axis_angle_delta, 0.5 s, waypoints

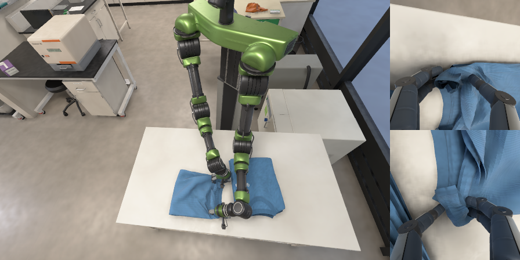R 372 319 822, 16 -10 -98, 64 -75 18, 39, tips 0 -27 145, 12 28 146, -12 29 146. L 520 449 822, 12 -13 -99, 65 -74 17, 47, tips 0 33 146, 12 -31 146, -12 -31 146. Base. Camera 667 536 1960, -33 -46 -83, -73 67 -8

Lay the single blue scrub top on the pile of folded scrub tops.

right position: 0.6 -0.6 -0.4; rotation: 0.49 0.87 0.09 0.1; gripper: 2.2; thumb: 0.0 0.9 0.0; index: 0.0 -0.8 0.0; middle: 0.0 -0.8 0.0
left position: 0.5 -0.6 -0.4; rotation: 0.16 0.99 -0.02 0.1; gripper: 3.0; thumb: 0.0 -0.9 0.0; index: 0.0 0.9 0.0; middle: 0.0 0.9 0.0
base: 0.0 0.0 0.0
